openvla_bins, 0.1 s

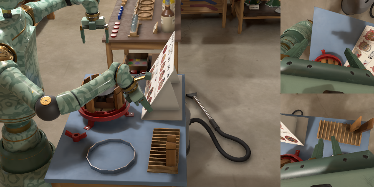R 33 54 1636, 54 62 56, 26 51 -82, 24. L -227 -270 2056, 4 84 54, 100 0 -9, 110. Base. Camera 1915, -4 -84 -53

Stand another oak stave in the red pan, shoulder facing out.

142 139 113 129 146 138 55 128 128 128 128 128 128 255 128 128 128
